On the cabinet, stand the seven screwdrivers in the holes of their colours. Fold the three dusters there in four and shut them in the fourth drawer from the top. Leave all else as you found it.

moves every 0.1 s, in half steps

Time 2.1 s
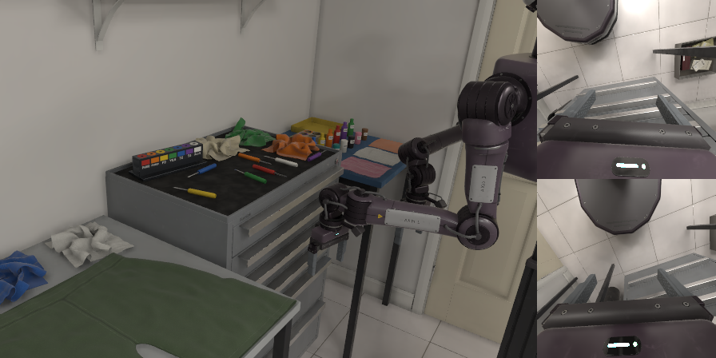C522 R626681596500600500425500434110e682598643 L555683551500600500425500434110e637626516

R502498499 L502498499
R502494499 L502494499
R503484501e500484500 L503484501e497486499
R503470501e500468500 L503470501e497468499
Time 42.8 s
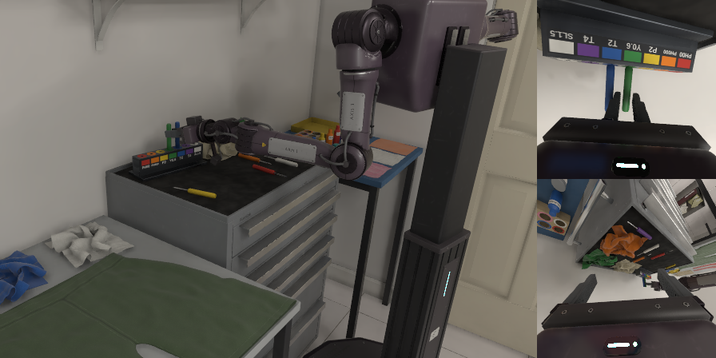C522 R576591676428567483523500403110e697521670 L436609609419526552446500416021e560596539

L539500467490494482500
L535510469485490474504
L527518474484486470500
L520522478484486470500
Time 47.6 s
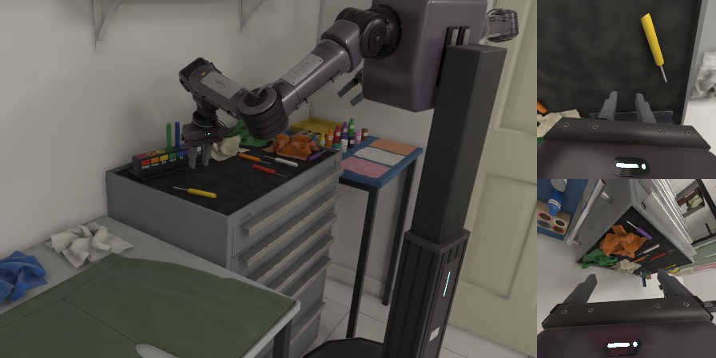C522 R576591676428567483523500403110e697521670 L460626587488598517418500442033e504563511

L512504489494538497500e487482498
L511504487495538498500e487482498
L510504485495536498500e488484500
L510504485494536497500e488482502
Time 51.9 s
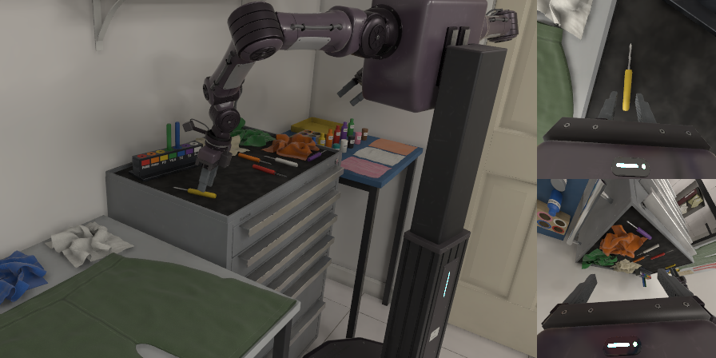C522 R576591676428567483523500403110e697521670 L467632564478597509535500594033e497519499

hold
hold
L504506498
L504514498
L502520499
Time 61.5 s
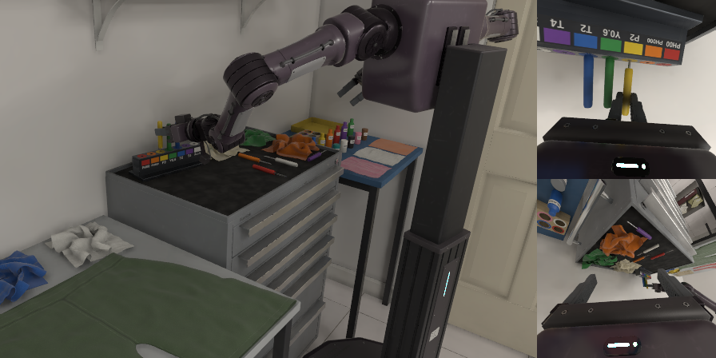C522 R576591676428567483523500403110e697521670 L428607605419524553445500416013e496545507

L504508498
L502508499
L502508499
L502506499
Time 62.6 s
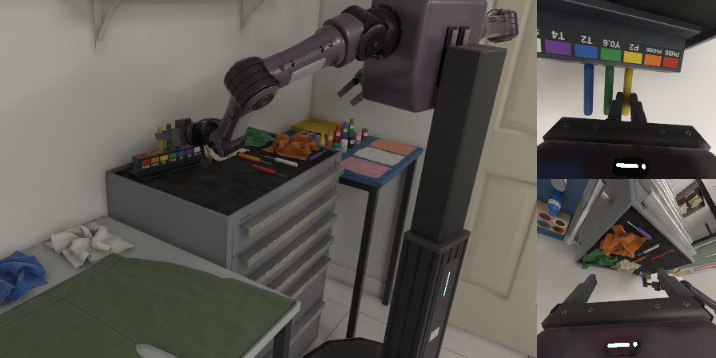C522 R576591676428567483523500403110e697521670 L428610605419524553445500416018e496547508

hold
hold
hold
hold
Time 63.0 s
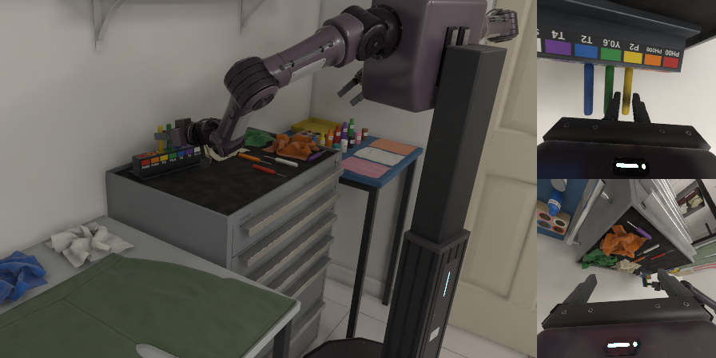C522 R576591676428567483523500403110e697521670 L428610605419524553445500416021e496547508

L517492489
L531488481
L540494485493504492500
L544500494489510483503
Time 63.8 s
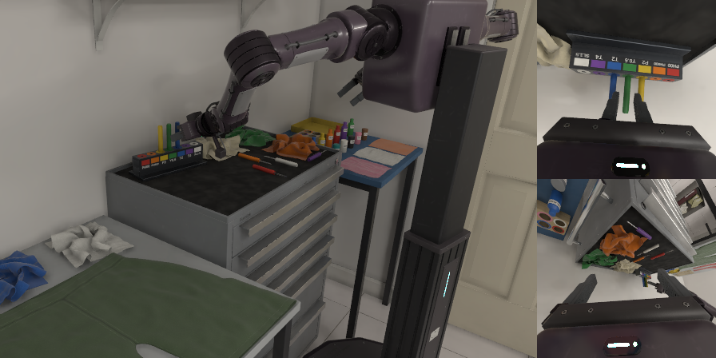C522 R576591676428567483523500403110e697521670 L442611605435550557434500425027e496533502

L532510512478516478500
L534512511478514476500
L534514511477510474500
L534512511475506475504
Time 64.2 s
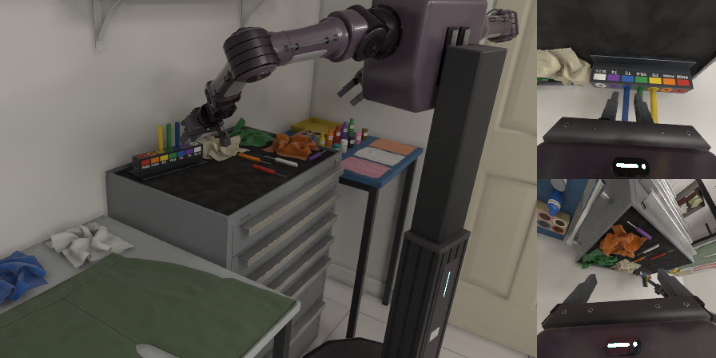C522 R576591676428567483523500403110e697521670 L448613608449568553428500431027e495531502

L534514511473504476500
L534514511473502476500
L533512509475500475500
L533512509473500476500e478538563
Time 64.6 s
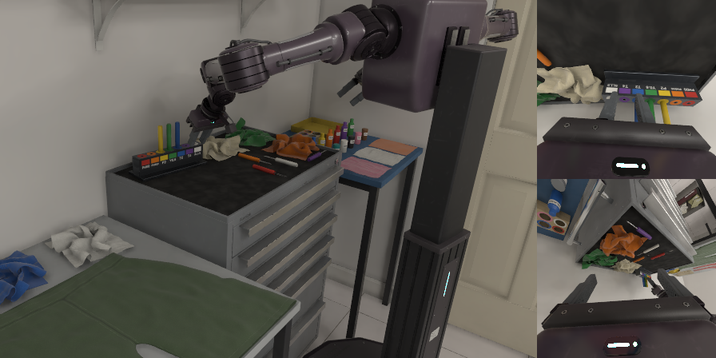C522 R576591676428567483523500403110e697521670 L455616611464585539427500432031e492539510

L537514514473498476500
L542514518473496476503
L553516526475494475500
L560518533476492477500e483522601
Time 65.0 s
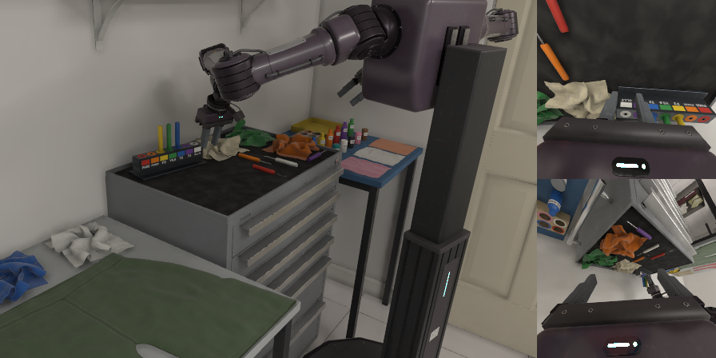C522 R576591676428567483523500403110e697521670 L465620616483597518429501429031e488547528

L562520539477492479500e485504604
L561520544479490479500e490494606
L563522548482490480500e493482607
L560522547482490480500e498472608
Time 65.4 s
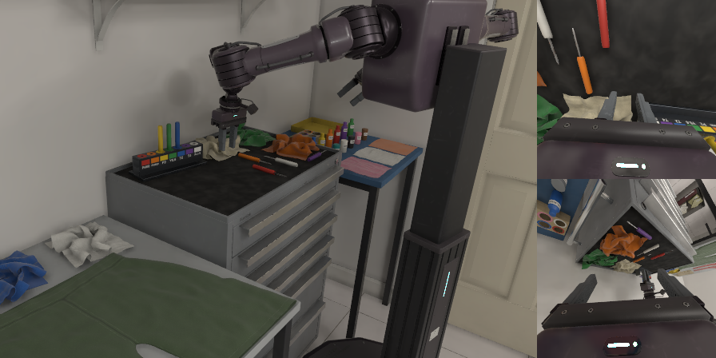C522 R576591676428567483523500403110e697521670 L479625627498600502435500424034e485546550

L557522546481488478500e510474609
L555522550483488477500e522480609
L550522550485490481500e531486606
L545520544488492482500e538492593
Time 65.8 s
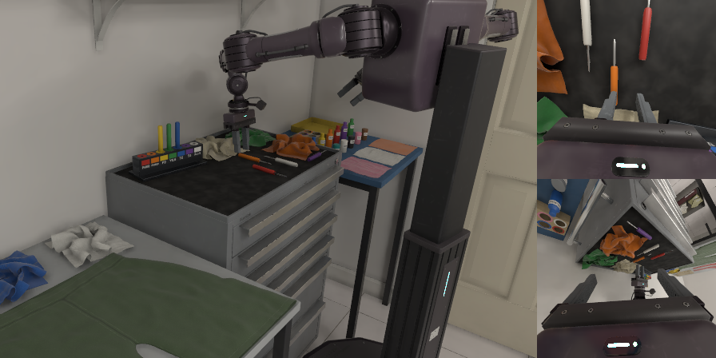C522 R576591676428567483523500403110e697521670 L489630637512599491441499419034e489541574

L533526530492494486500e536498574
L519530517496496493500e530504554
L507528505498498496500e523504533
L503522496e513504520
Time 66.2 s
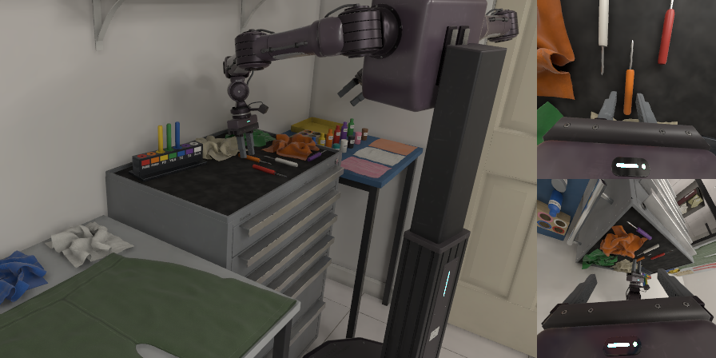C522 R576591676427567483523500403110e697521670 L494637642520597486444500417034e495541585

L500512496
hold
hold
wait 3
L502500495
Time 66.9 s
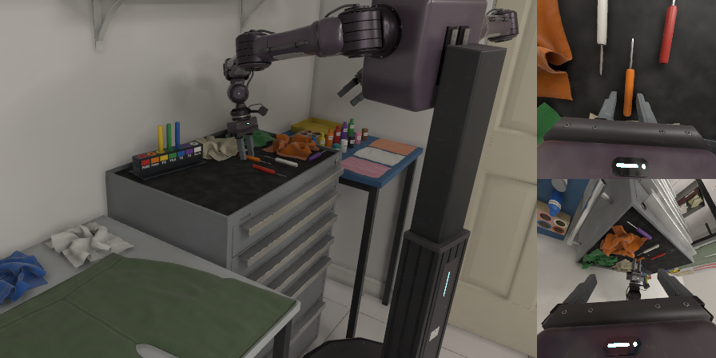C522 R576591676427567483523500403110e697521670 L494638642520597486444500417034e496541586

hold
hold
L502500495500500500466
hold
hold
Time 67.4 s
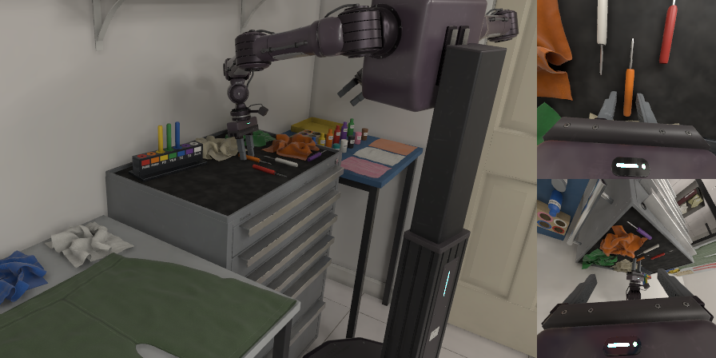C522 R576591676427567483523500403110e697521670 L494638642519597487444500417034e495541585

hold
hold
hold
hold
hold
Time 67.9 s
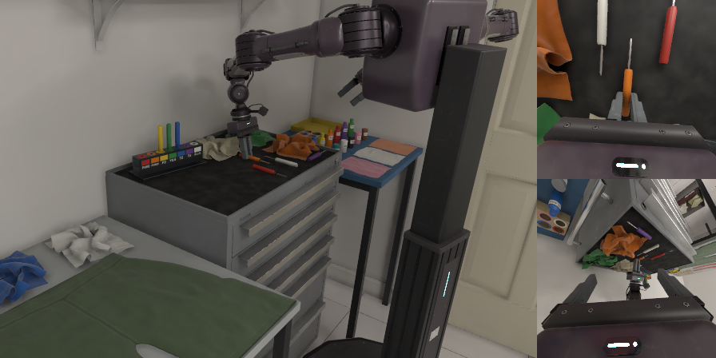C522 R576591676427567483523500403110e697521670 L494638642520597487444500417013e495541585

hold
hold
L499470494500502500500
L495446491501502502500e483468486
L478446478509506511500e465462453
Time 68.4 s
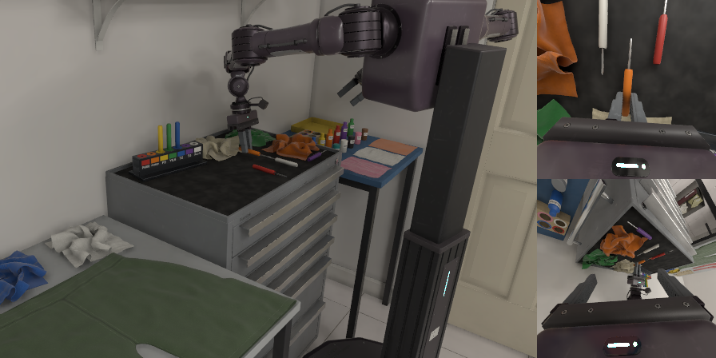C522 R576591677427567483523500403110e697521670 L493631641517598487442500418013e493538583

L465462462517510523500e455470422
L458470457522510527500
L453474457522510527500
L452476458523510526500
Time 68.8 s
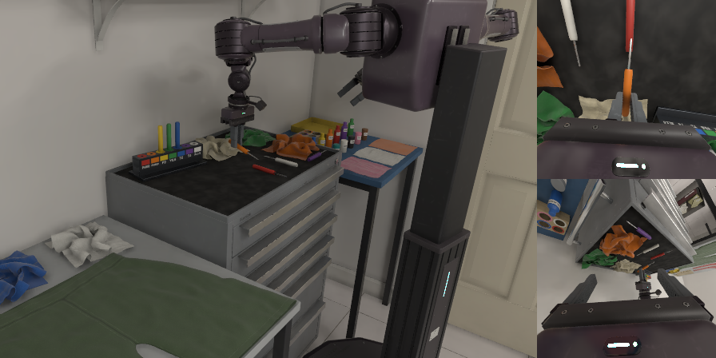C522 R576591676427567483523500403110e697520670 L483625632497600503436500423013e484532563

L449476462523510526500
L449474462523510526500
L448474460524512528500
L446472461526512527500
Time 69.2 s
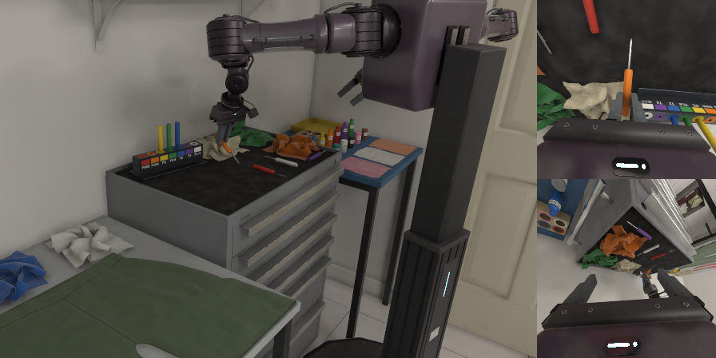C522 R576591676428567483523500403110e697520670 L471619624477595522429500429013e481529541

L445470462525510525500
L445470462527506524500
L446470464528504526500
L442466466528504526500
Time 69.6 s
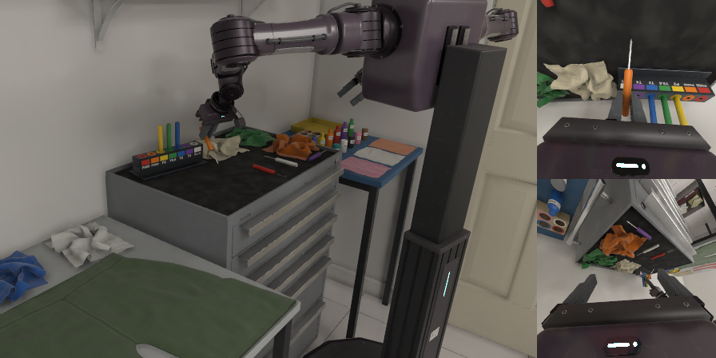C522 R576591676428567483523500403110e697520670 L460613617464584540427500432013e486527518

L442466466528504526500
L442466466528502526500
L440464467528498526500
L441464468527490524500
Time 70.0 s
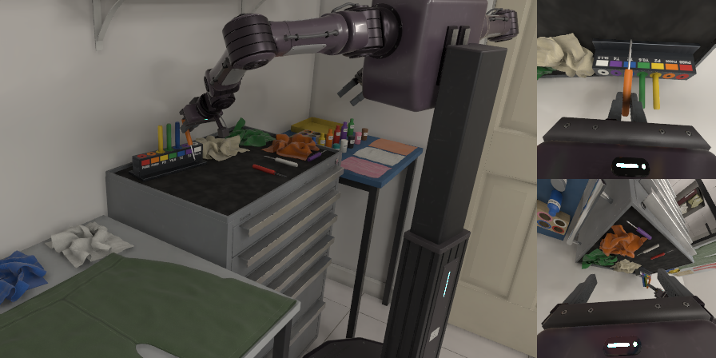C522 R576591676428567483523500403110e697520670 L445605608447563557427500432013e494525503

L441464468524484523500
L441464468522480524500
L443464467521478525500
L443464467521478525500
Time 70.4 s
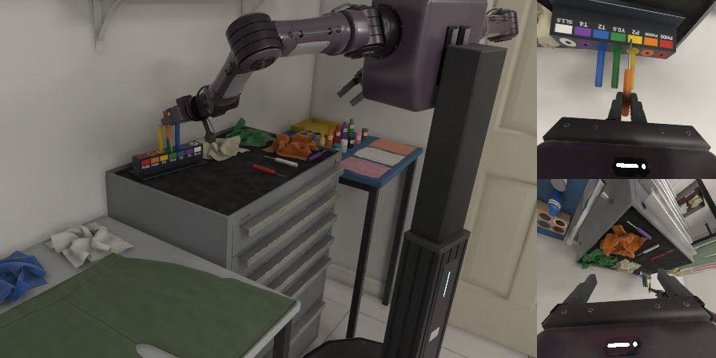C522 R576591676428567483523500403110e696521670 L432597601429543556438500422013e497524500

L444468469520480523500
L454486482517486523500
L464504497512492518500
L483506502506496511500
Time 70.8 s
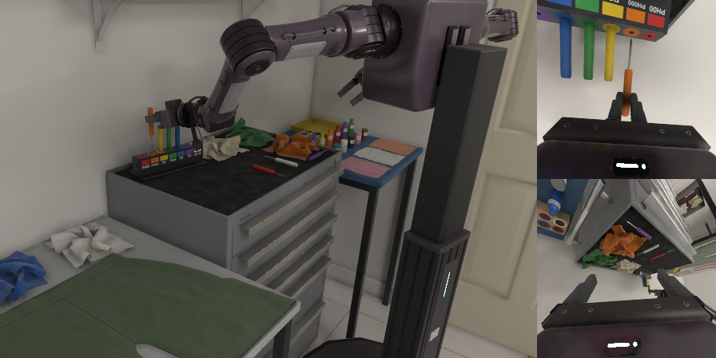C522 R576591676428567483523500403110e696521670 L422596599419526553445500416013e494528504

L498500501
L504496498501500502500
hold
hold
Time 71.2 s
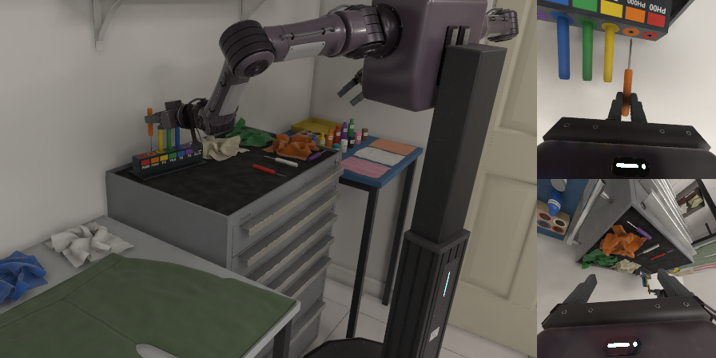C522 R576591676428567483523500403110e697520670 L422596598419524553445500416013e493529505

hold
hold
L501498502
L502498504
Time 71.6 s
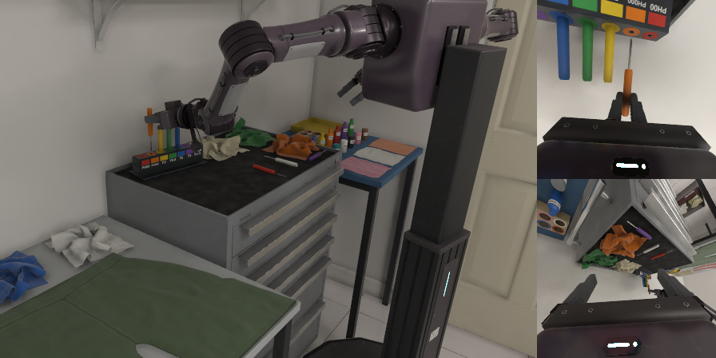C522 R576591676428567483523500403110e696521670 L422596599419524553445500416013e493529505

hold
L502496499
hold
hold
L502500499
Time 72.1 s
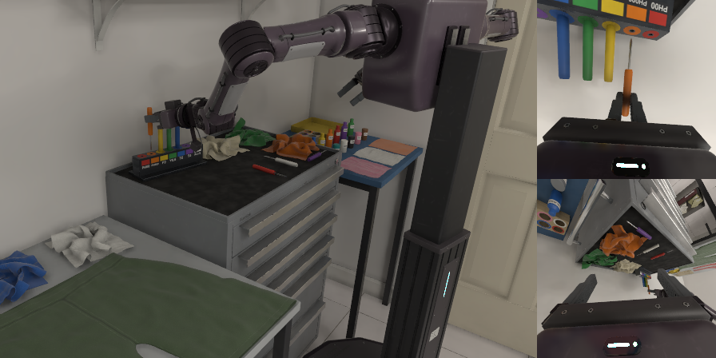C522 R576591676428567483523500403110e697520670 L422595599419524553445500416013e493529505

L504502498
L504506498
L504508498
L504508500
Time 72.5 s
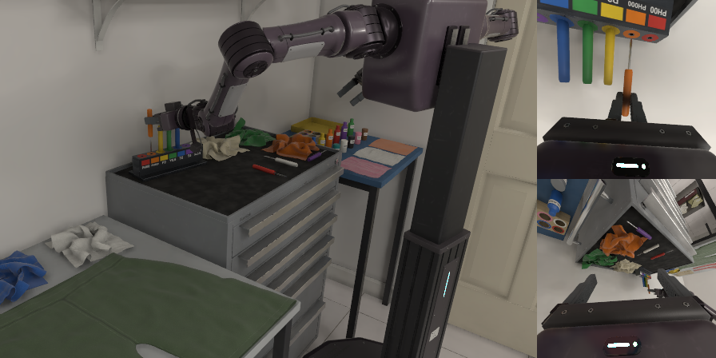C522 R576591676428567483523500403110e697520670 L422597599419524553445500416013e493529506

L504508500
L504508498e492500511
L503508496
L502506499
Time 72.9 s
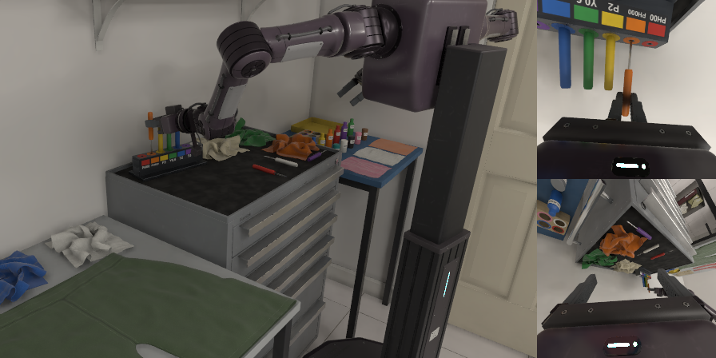C522 R576591676428567483523500403110e697521670 L422599599419524553445500416013e492530507

L504510498
L502510499
L502510499
L502508499
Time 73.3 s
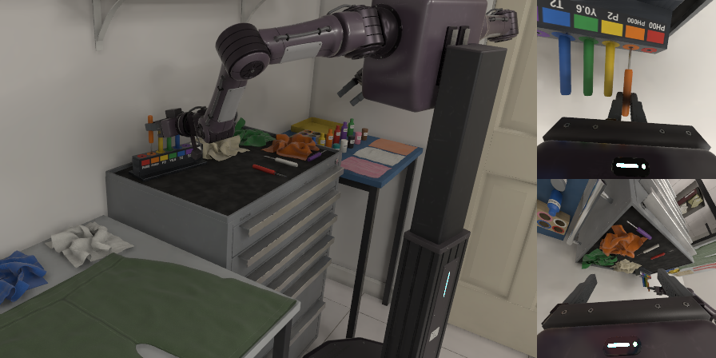C522 R576591676428567483523500403110e697521670 L422602599419524553445500416013e491531509

L502508499
L504508498
L504508498
L504508498
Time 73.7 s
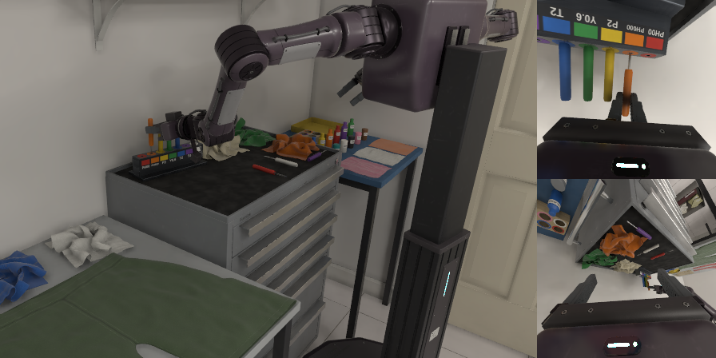C522 R576591676428567483523500403110e697521670 L422604599419524553445500416013e491532510

L502510499
L502510499
L502508499
L504508498
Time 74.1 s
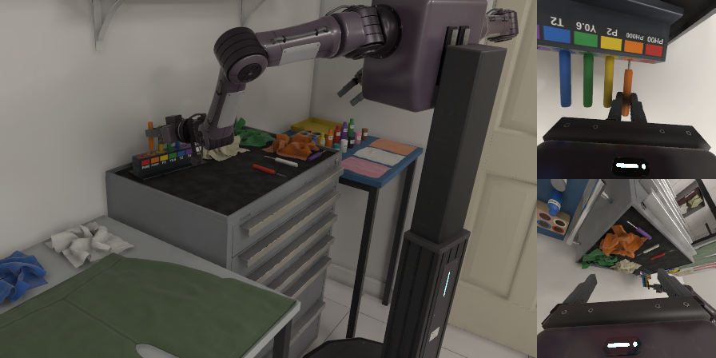C522 R576591676428567483523500403110e697521670 L422606599419524553445500416013e490533511

L504508498
L502508499
L502508499
L502508499
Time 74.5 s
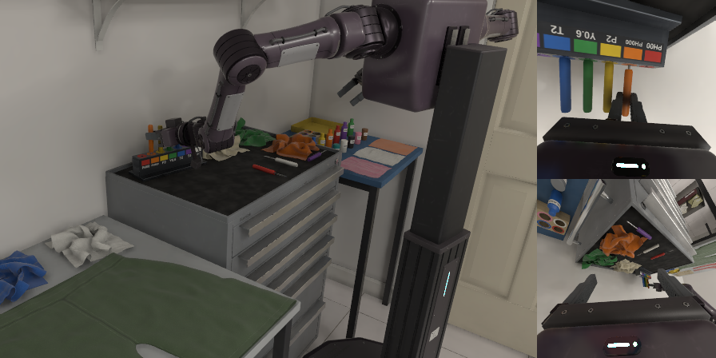C522 R576591676428567483523500403110e697521670 L422608599419524553445500416013e490534513

L502506499
L504504498
hold
hold
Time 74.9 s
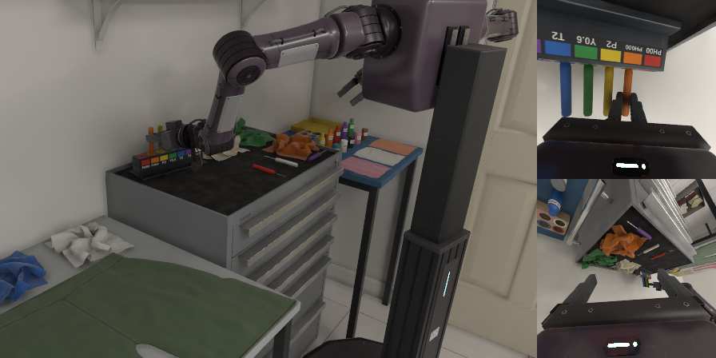C522 R576591676428567483523500403110e697521670 L422610599419524553445500416013e489535513

L502498499
hold
hold
hold
L504498498
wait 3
L504498498502500499510
L504498498502500499508
L501498497500500500500
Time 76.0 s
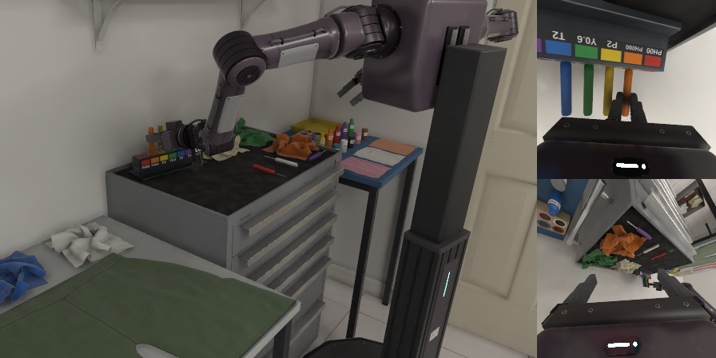C522 R576591676428567483523500403110e697521670 L422610599419524553445501416013e490535513

hold
hold
hold
hold
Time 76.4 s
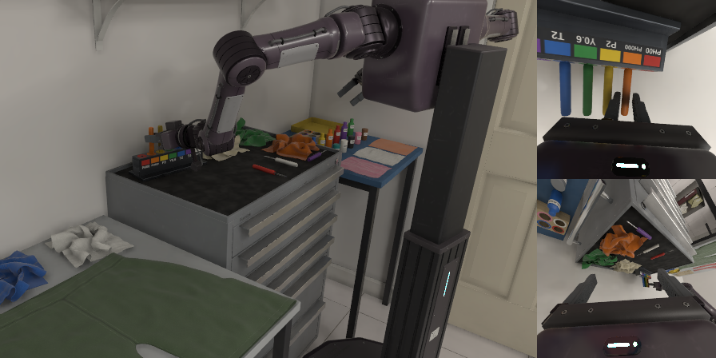C522 R576591676428567483523500403110e697521670 L422610599419524553445500416021e490535513

hold
hold
hold
L518492490
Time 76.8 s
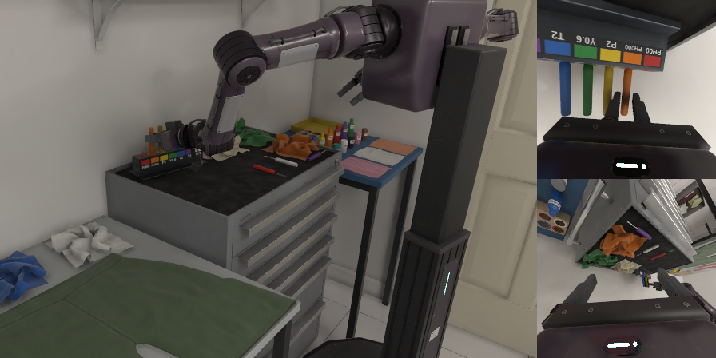C522 R576591676428567483523500403110e697521670 L422610599419524553445500416021e490535513

L533488482497502499503
L543494487494510494500
L550500500491518489505
L548506512487522484500
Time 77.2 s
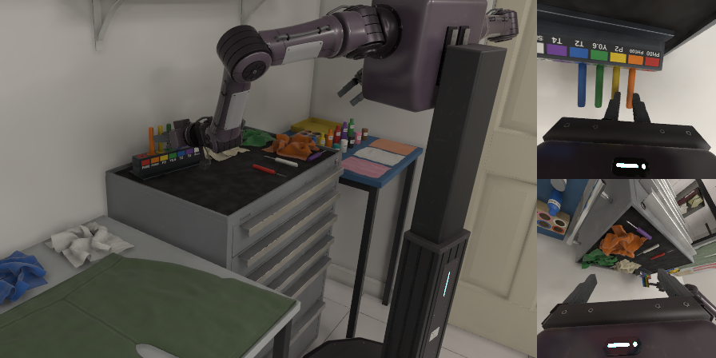C522 R576591676428567483523500403110e697521670 L431609597424530557440500420023e492531507

L543512520483524482505
L540514523483526482500
L539514522483526482500
L543514520481526483500
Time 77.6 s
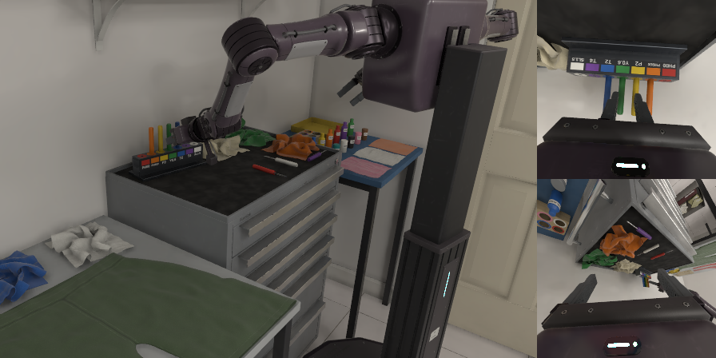C522 R576591676428567483523500403110e697521670 L439612601439546565427499432028e495527502

L544514517480524484506
L551518518476518481500
L554520518473510481500
L556520519472504479500
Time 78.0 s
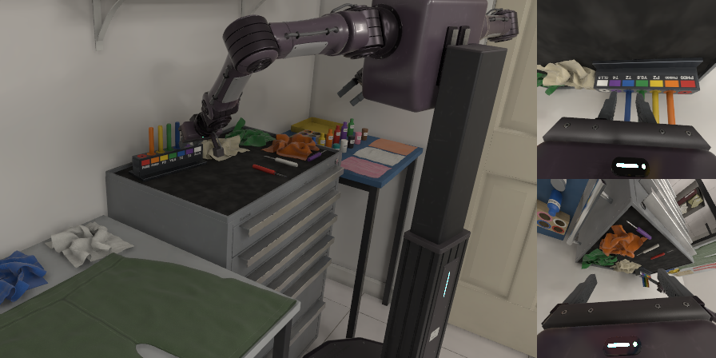C522 R576591676428567483523500403110e697521670 L449616605456564564417500444034e495526502

L558520518471500480500
L561520514469500481500
L560518513471498480500e469504556
L560518513471492480500e464502568
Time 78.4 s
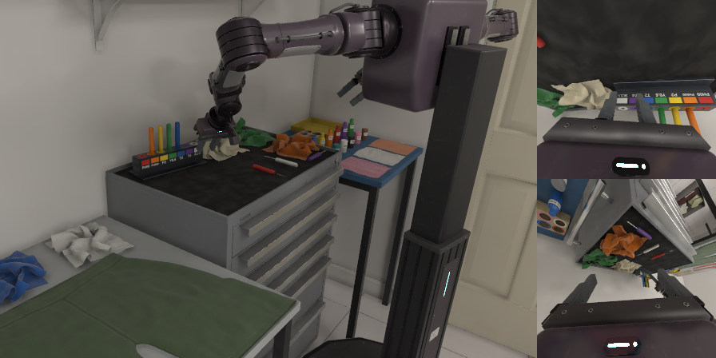C522 R576591676428567483523500403110e697521670 L463621610470584545417500444034e490527511

L557518512471488480500
L558518509472486479500
L559516508473486481500
L561514507475486480500
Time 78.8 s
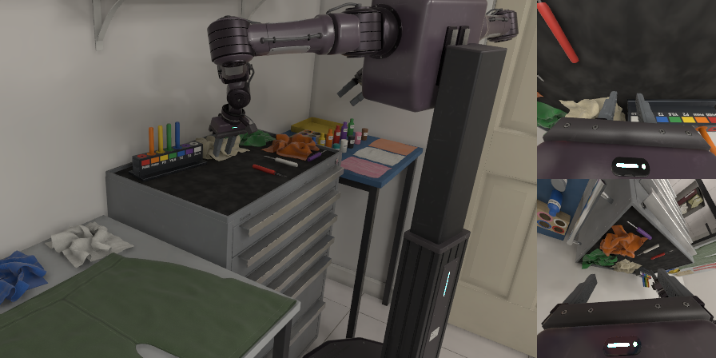C522 R576591676428567483523500403110e697521670 L476625613480595524423500436034e483529527

L561514507474486478500
L563514506476486477500
L564514508478486476500e496508580
L564514508478486476500
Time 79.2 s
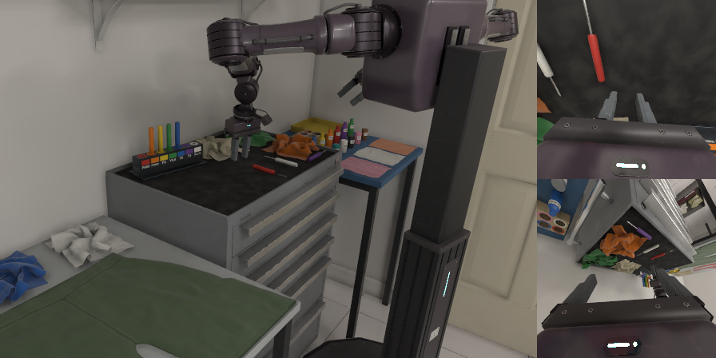C522 R576591676428567483523500403110e697521670 L490628615496600504431500428034e481531544

L564514508478486476500
L563514506480486477500
L557512505483488477500e509508557
L543520504487490484500e509504550
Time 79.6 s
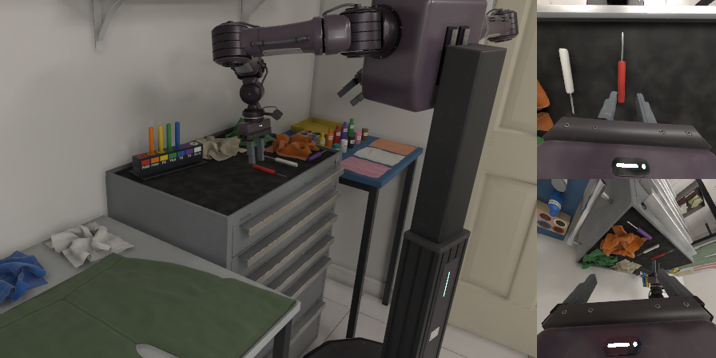C522 R576591676428567483523500403110e697521670 L503632617514598489439500421034e483534558

L526528502492494490500e509510536
L512528498497498495500
L505522497
L501512497
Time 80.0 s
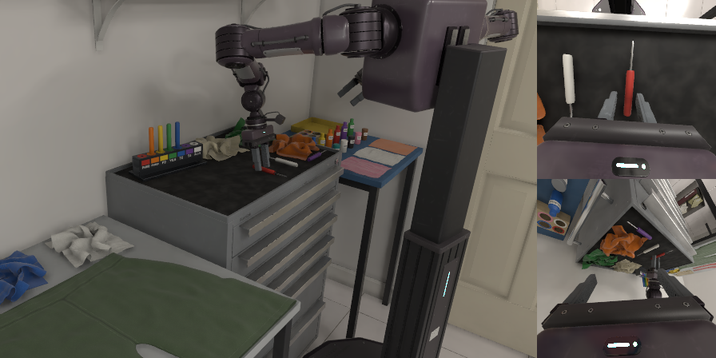C522 R576591676428567483523500403110e697521670 L507638617519597486441500419034e484536563

hold
L499500498500500500500
hold
hold
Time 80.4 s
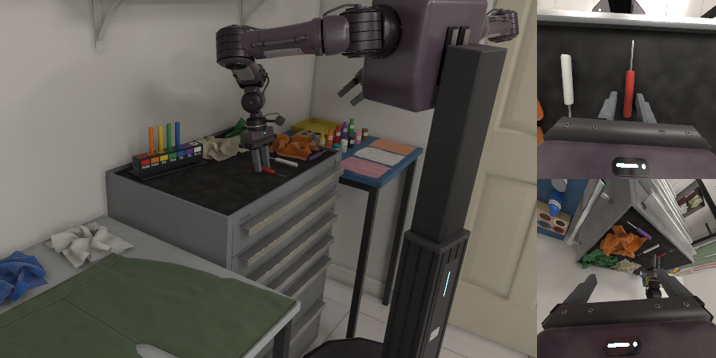C522 R576591676427567483523500403110e697521670 L507638617519597485441500419033e484536563

L499500498500500500466
hold
hold
hold
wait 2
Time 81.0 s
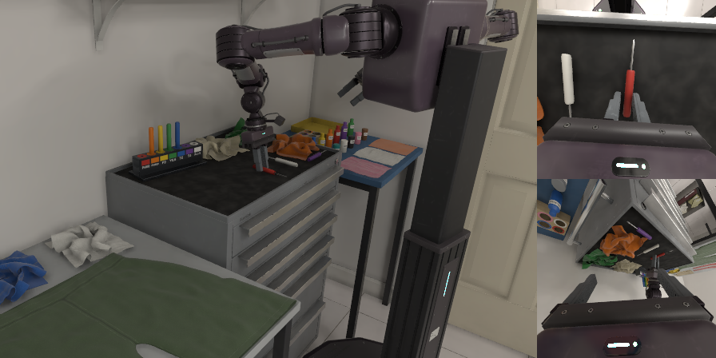C522 R576591676428567483523500403110e697521670 L507638618519597486441500419013e484536563

hold
hold
hold
hold
L500472496
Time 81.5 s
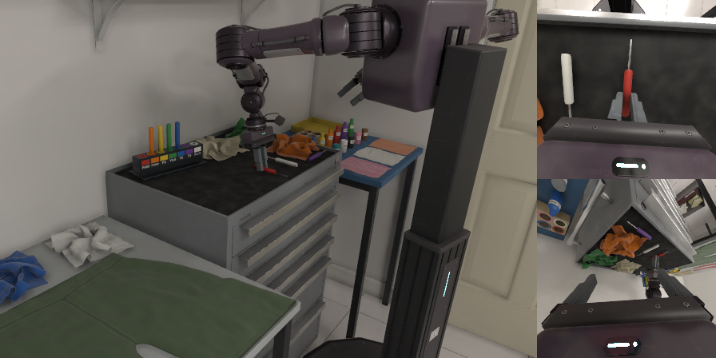C522 R576591676427567483523500403110e697521670 L507638618519597485441500419013e484536563

L493448495504500503500e491462487
L462450489511502512500e486450471
L431466479516504521500e487462448
L415476474521506525500
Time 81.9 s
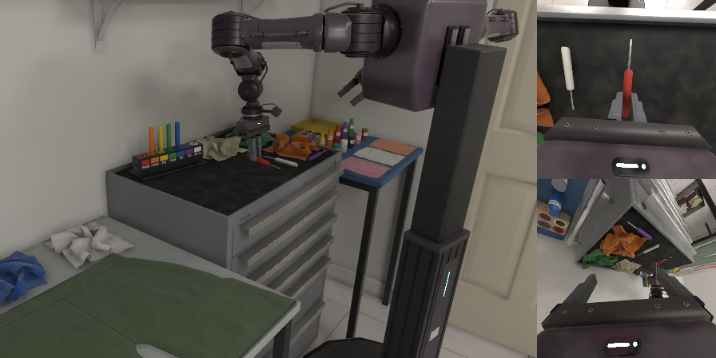C522 R576591677427567483523500403110e697520670 L499628615510599492440500420013e482528555

L409480472522508527500
L408478473523506529500
L408474473523506529500
L409470472522506527500
